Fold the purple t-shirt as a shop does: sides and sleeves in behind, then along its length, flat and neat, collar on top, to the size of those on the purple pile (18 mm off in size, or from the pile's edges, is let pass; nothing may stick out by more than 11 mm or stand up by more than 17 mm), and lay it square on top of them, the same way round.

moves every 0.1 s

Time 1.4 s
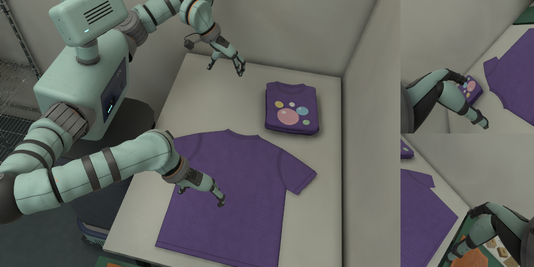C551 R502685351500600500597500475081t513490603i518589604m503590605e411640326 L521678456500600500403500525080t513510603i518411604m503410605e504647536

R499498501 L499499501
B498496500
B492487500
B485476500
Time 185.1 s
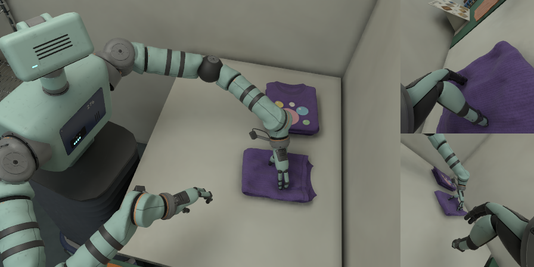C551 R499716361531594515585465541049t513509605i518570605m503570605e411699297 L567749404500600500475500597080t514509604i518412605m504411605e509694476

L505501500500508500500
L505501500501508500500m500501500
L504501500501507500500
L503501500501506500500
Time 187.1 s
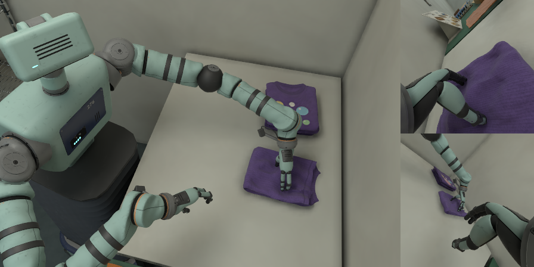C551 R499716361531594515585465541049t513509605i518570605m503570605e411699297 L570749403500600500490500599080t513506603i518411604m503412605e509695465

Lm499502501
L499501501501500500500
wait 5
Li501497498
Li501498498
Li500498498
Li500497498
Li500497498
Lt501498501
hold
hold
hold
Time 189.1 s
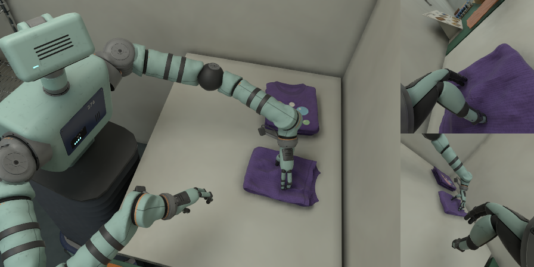C551 R499717360531594515585466541049t513509605i518570605m503570605e411699297 L570747403500600500489500599078t514504604i518412604m503414606e509694467

L497483501499498500500t500500501i500501500
L497484502499498499500t499503500i499502501m500499500
L496486501499497499500t499502500i499503501m501500500
L496488501499495498500i500501500e501492510
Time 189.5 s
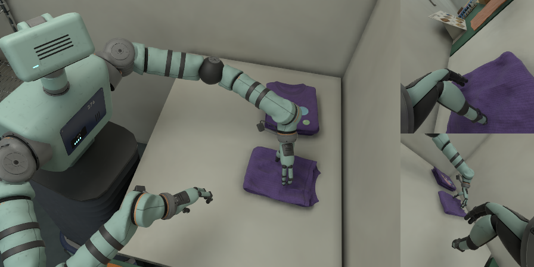C551 R499716361531594515585465541049t513509605i518570605m503570605e411699297 L569741403501600499485501599078t513506605i518415606m504415606e510691472

L496491502499493497500t499499500m500502500
L495492502498492496500t500497501i500499500m499500500
L494493502498491496500t500492501i500502501m500502500
L493493502498490496500t500499500i500501500m500499500
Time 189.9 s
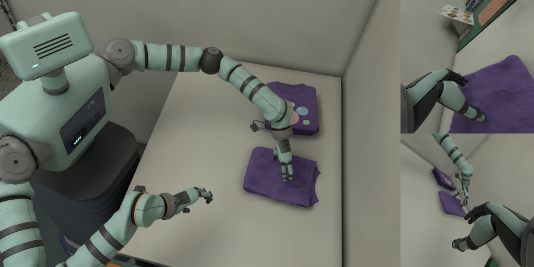C551 R499716361531594515585466541049t513509605i518570605m503570605e411699298 L568738404507600497472505596072t513501606i518416606m503416606e510688480

L491493502498490495500t500497501i500503501m500501500
L490494502499490495500t500503499i500498499m500502500
L490494503499490495500t500499499i500502499m500504500
L490494503498489495500i500501500m500504500
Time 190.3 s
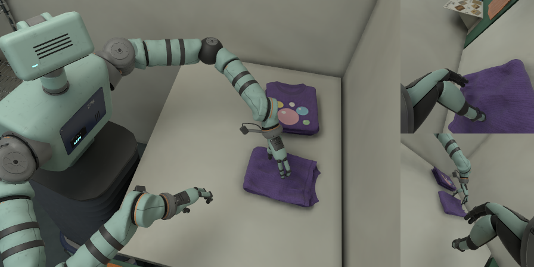C551 R499716361531594515585465541049t513509605i518570605m503570605e411699298 L564736405516599497458509590070t513501605i518418606m503419606e509684488

L489495503498489495500t500498499i500501499m500504500
L488496503498489495500t500498500i500502500
L488497503498489495500t500497500i500503500m500504500
L489497503498488495500i500504500
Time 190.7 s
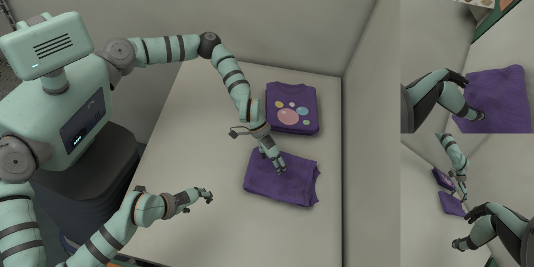C551 R499716361531594515585466541049t513509605i518570605m503570605e411699298 L560735406524597498444516581064t513499605i518421606m503423606e508682493

L489497503498488494500t500497500m500503500
L489498502499489494500i500503500
L489499503500489494500t500497500i500503500m500502500
L489500503500489495500
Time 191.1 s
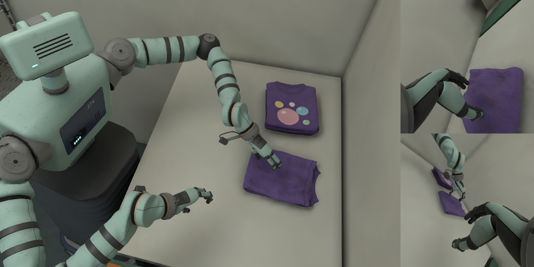C551 R499716361531594515585466541049t513509605i518570605m503570605e411699298 L556734408533594501433522571058t513496605i518425606m503425606e507685495

L488500502500489495500t500497500i500499500e501506495
L488501503501489494500t500492500i500503500m500503500
L488501503501489494500t500498500
L487501502501489495500i500502500
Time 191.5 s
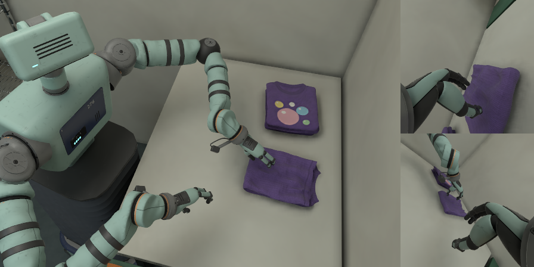C551 R499716361531594515585466541049t513509605i518570605m503570605e411699298 L551735409540591508424528559051t513491605i518427606m503428606e507689493

L488502502501490495500t500499500i500499500
L489502502501490495500t500493500i500502500m500502500
L490502502501490495500t500499500
L491503502501491495500
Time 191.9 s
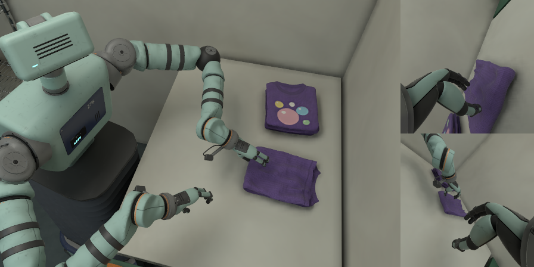C551 R499716361531594515585466541049t513509605i518570605m503570605e411699298 L547737410545588515418533547047t513489605i517429606m503430606e507694489

L492503502501491495500t500499500i500499500m500501500
L494503501501491495500t500494499i500502499m500503499
L495503501501491495500t499500500i500503500m500502500
L496504501501492496500t500498500i500502500m500502500
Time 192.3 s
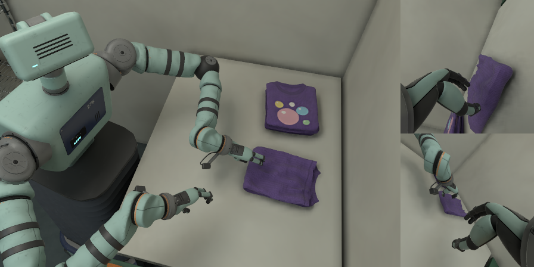C551 R499716360531594515585466541049t513509605i518570605m503570605e411699298 L545739410548585523415539536043t513487604i517431605m504432605e506700485

L497505500501494497500t500503500i500502500m500500501e499509489
L497506500501494498500m500499500e499508489
L497507501501494498500m500500499
L498507501501495498500m500500499
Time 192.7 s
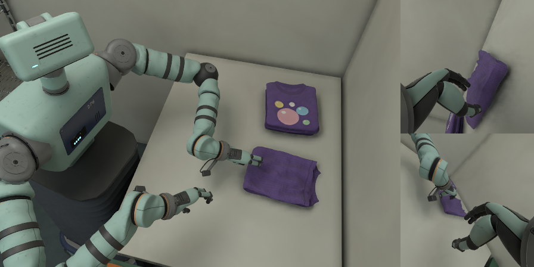C551 R499716360531594515585465541049t513509605i518570605m503570605e411699298 L544742411549583528414541530044t513489604i517432605m504432605e505705480

L499506500501496498500
L498503500500497499500
hold
L499499501
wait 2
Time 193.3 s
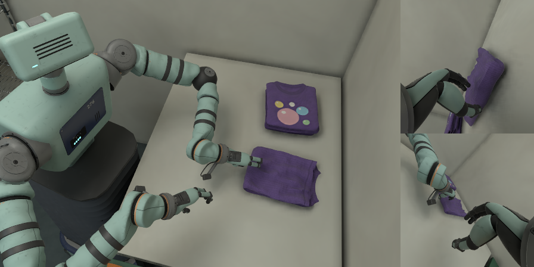C551 R499716360531594515585465541049t513509605i518570605m503570605e411699298 L544744411549582530413542526044t513489604i517432605m504432605e504708478

L500501500
L501503500
L501504500
L501504500
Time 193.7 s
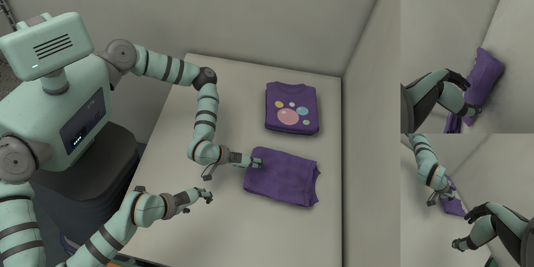C551 R499716360531594515585465541049t513509605i518570605m503570605e411699298 L545745411549582530413542526044t513489604i517432605m504432605e504708478

L501503500
L500501500
L500500500
L500501501
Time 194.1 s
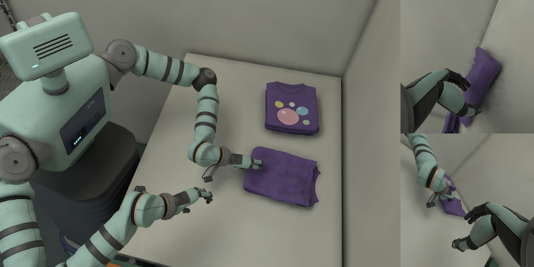C551 R499716360531594515585465541049t513509605i518570605m503570605e411699298 L545747410549582530413542526044t513489604i517432605m504432605e504708478

L499501501
L499501501
hold
L499500500
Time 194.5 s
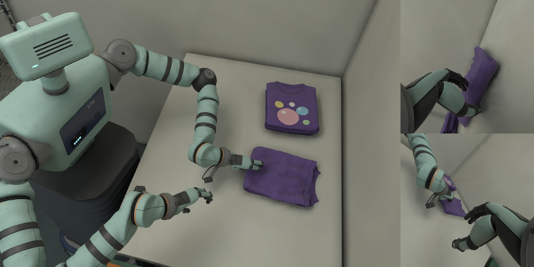C551 R499716360531594515585465541049t513509605i518570605m503570605e411699298 L545748410549582530413542526044t513489604i517432605m504432605e504709478

L499501500
L499501501
L499501501
L500498501
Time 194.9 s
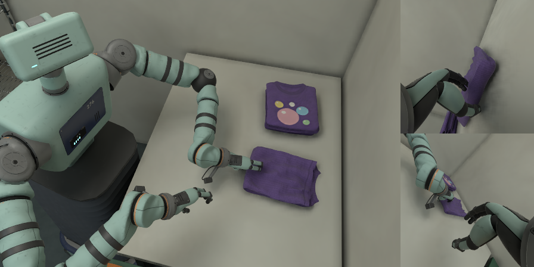C551 R499716360531594515585465541049t513509605i518570605m503570605e411699298 L545748410549582530413542526043t512488604i517432605m504432605e504709477

L500498501
hold
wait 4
Lt501501501
Lt500499500i500501500
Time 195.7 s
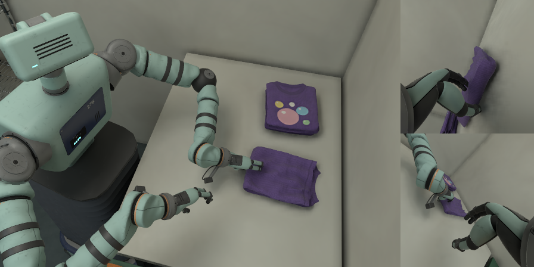C551 R499716360531594515585465541049t513509605i518570605m503570605e411699298 L545748410549582530413542526043t513488604i517432605m504432605e504709478

L500499500501500502500t500494500i500504500m500502500
L500500500501500504500t501489499i500507500m500503500
L500500500501500505500t501484497i500510498m500506499
L500499500501500504500t501489498i500508499
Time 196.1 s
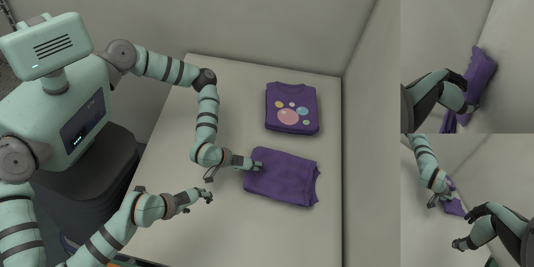C551 R499716360531594515585465541049t513509605i518570605m503570605e411699298 L545749410545584531411538527033t513481604i517437605m504434605e504708477

L501498500500500503500t499507501i500497501m500501501
L501499500500500502500t499507502i500497501m500498501
Lt499508502i500497501m500500501
L500499500500500499500t500501500i500501500m500500501
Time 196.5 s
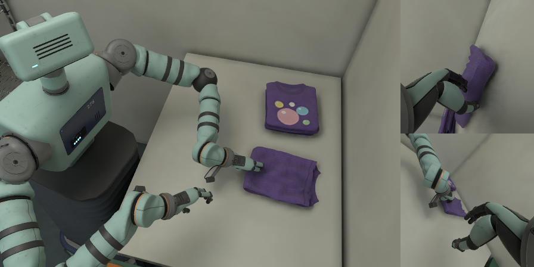C551 R499716360531594515585465541049t513509605i518570605m503570605e411699298 L546749410542585532410534527032t512482604i517439605m504436605e505708477

L501499500m500503500
L501499500499500499500t500498500i500503500m500504500
Lt501494499i500504499m500502499
L500498501500500498500t501488498i500507499m500503499
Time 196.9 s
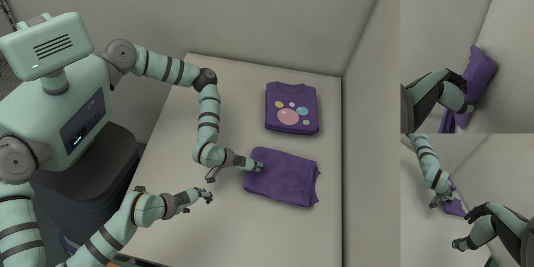C551 R499716360531594515585465541049t513509605i518570605m503570605e411699298 L547749410543585531410535527027t513480604i517441605m504440605e505708477

L500499500500500497500t501483495i500510497m500504498
L500499500499500497500t501486496i500509498m500504499
L500499500498500496500i500507498m500504499
L500499500498500496500m500503500
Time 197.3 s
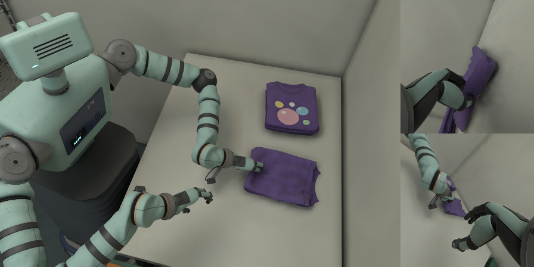C551 R499716360531594515585465541049t513509605i518570605m503570605e411699298 L547749409547583530412540526007t514466601i517449603m504444604e504709477

L500499500499500496500t500495499i500505499m500503500
L500499501499500496500
L500499501499500496500t501494499i500506499m500503500
L500499500499500496500
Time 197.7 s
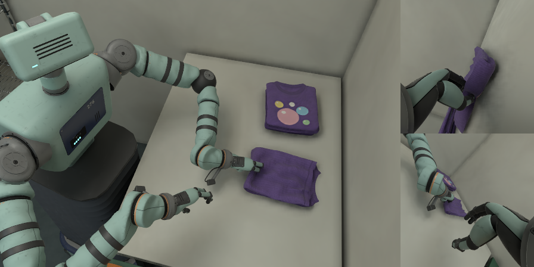C551 R499716360531594515585465541049t513509605i518570605m503570605e411699298 L548749409552581529415546525004t513465601i518450604m504447604e504710477

Lt501493498i499507498m500503500
hold
Lt500495499i500506498
Lt501493498i500508498m500502500
Lt501492497i500509497m500502499
Lt501491497i499510497m500503499
hold
